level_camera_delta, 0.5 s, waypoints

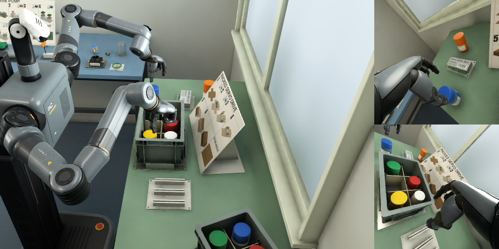R -58 787 1011, 0 100 1, 73 0 69, 38, tips 17 9 124, 27 84 125, 6 44 75, -13 40 66. L -114 850 1495, 0 100 1, -56 1 -83, 44, tips 17 -4 124, 27 -87 125, 6 -43 75, -13 -40 66. Base. Camera 1894, 3 61 79, 100 -4 0

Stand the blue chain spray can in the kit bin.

R504505493499500499501t500499500i500500500m500500500r500500499 L473520516500491500504t500503499i500497500m500500500r500500501 B500500501
